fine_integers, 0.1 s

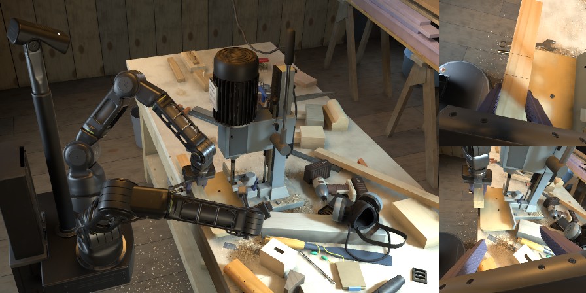R 512 -287 271, 32 72 -61, 91 -6 41, 110. L 444 86 105, -1 40 -92, 100 0 -1, 45. Camera 18 -1395 1357, 27 78 -57, 95 -32 1
51155,-28737,27101,-17245,-19540,-12135,11000,44431,8632,10491,-19943,-19941,-4016,4468

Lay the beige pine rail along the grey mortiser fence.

51150,-28765,27082,-17237,-19552,-12141,11000,44696,3512,10364,-19989,-19911,-4071,3490
